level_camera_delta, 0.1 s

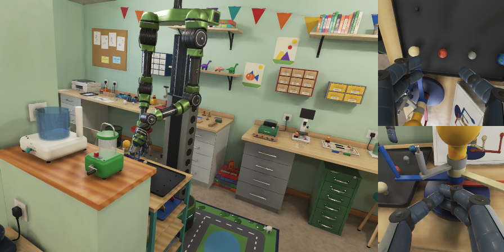R -306 649 1379, -30 37 -88, -94 0 33, 0, tips 0 -5 144, 12 4 146, -12 3 145. L -240 593 1235, -2 99 12, -50 10 -86, 55, tips 0 36 145, 12 -36 147, -12 -35 146. Base. Camera 1443, 3 29 96, 99 -11 0

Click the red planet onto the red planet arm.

R499503503501500500501t500501500i500500500m500502501 L501520498499499501501t500500500m500500500 B500500500
